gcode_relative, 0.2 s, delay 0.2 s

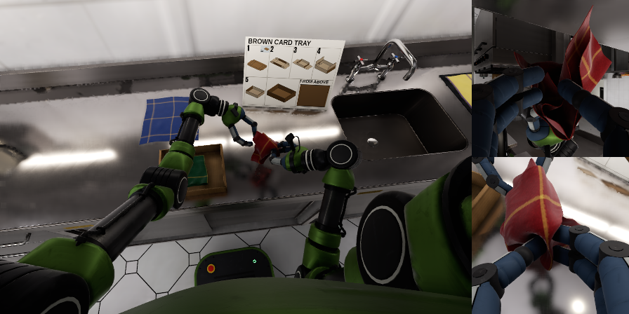R 448 -206 182, 71 23 -67, 42 -89 14, 1, tips 0 -11 145, 12 7 146, -12 6 146. L 524 -133 146, -73 -51 -46, 54 -84 8, 13, tips 0 16 146, 12 -14 147, -12 -14 146. Base. Camera 99 -11 813, 48 -7 -88, -15 -99 0

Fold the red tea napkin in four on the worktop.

T1 G91 G1 X0.0 Y0.0 Z0.0 A0.0 B0.0 C0.0 S0.0
T2 G91 G1 X-3.3 Y-2.4 Z-1.1 A0.0 B0.0 C0.0 S13.2
